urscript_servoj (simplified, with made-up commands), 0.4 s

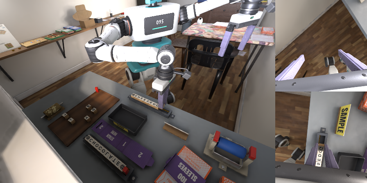R joints 88 36 -87 88 -92 91 21, 514 -187 62, 0 0 -100, 51 -86 0, 23. L joints 119 42 -102 90 -69 98 -133, 481 229 228, 0 0 -100, 0 -100 0, 128. Torso joints 280. Camera 873 -435 526, -71 25 -66, 39 92 -8
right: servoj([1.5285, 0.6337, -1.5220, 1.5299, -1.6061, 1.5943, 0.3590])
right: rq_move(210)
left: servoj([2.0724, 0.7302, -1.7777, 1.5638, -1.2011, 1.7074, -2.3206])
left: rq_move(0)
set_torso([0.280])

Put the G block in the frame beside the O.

right: servoj([1.5002, 0.6343, -1.5337, 1.5264, -1.6281, 1.5641, 0.3548])
right: rq_move(225)
